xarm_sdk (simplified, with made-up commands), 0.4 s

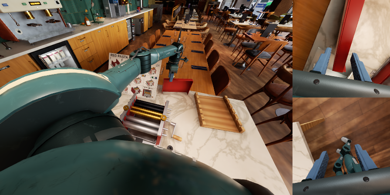R 256 -425 253, -3 0 -100, -82 -57 3, 59. L 623 396 148, 0 -1 -100, -70 -72 1, 44. Base. Head 48 46. Camera 83 60 572, 46 52 -72, 75 -66 0
right.set_servo_cartesian([255.6, -424.8, 253.0, 178.5, 0.8, -55.0])
right.set_gripper_position(454)
left.set_servo_cartesian([622.9, 396.3, 147.6, 179.5, -0.3, -44.3])
left.set_gripper_position(339)
base.move(0.0, 0.0, 0.0)
head.move(48.4, 46.1)

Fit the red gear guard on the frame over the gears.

right.set_servo_cartesian([255.5, -424.8, 253.0, 178.5, 0.8, -55.0])
left.set_servo_cartesian([622.8, 396.3, 139.2, 179.6, -0.3, -44.4])
base.move(-0.1, 0.0, 0.0)
head.move(48.2, 46.1)
